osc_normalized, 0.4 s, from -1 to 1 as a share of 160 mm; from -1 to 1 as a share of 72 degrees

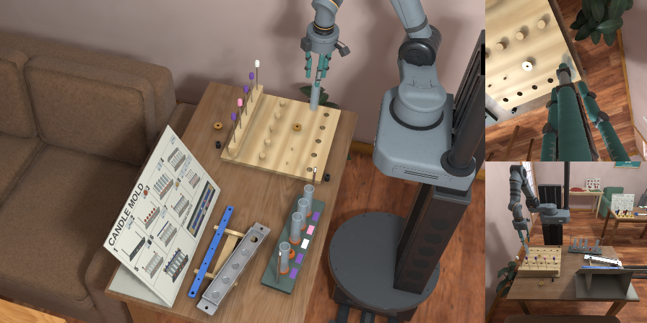R 374 -202 170, 1 1 -100, 27 -96 -1, 43. Base. Camera 241 1234 1498, 16 -60 -78, -97 -25 -1

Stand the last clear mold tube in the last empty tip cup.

[-0.011, -0.050, -0.034, 0.000, 0.000, 0.000, 0.32, 0.000, 0.000, 0.000]
